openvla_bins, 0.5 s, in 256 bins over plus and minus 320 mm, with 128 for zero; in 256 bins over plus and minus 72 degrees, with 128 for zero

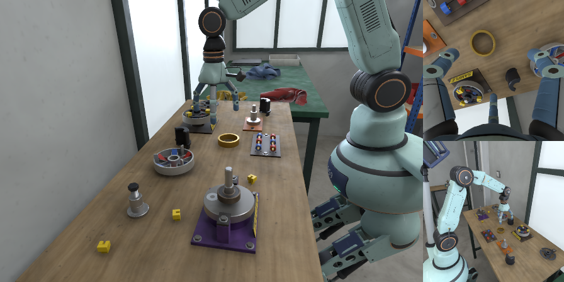R 12 -93 803, 4 90 44, -90 22 -37, 129, tips 0 -73 147, 63 36 147, -63 36 147. Base. Camera 388, -3 -90 -44

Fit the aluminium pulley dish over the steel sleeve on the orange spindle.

91 156 96 129 139 133 233 128 128 128 128 128 128 128 128 128 128 128 128
